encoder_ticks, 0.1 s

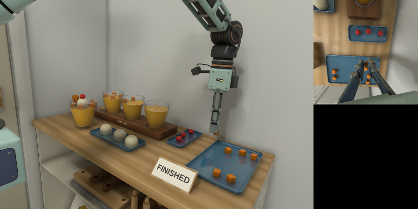R joints 26 49 8 73 -7 58 -126, 598 -223 83, 1 0 -100, 95 32 1, 15. Torso joints 409. Base. Camera -2 -445 298, 77 59 -25, 62 -78 6
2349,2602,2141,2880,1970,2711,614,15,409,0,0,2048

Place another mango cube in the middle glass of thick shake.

2306,2554,2137,2910,1979,2733,613,13,409,0,0,2048
